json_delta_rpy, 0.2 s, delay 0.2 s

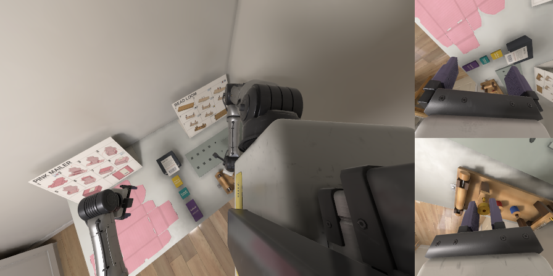R 48 -193 137, 0 0 -100, -36 -93 0, 24. L 497 4 328, 0 0 -100, 0 -100 0, 94. Base. Head -86 69. Camera 164 -56 976, 2 -36 -93, -100 -7 0

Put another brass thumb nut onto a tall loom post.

{"right": {"position": {"x": 0.0, "y": -0.6, "z": -3.5}, "grip": 0.00}}
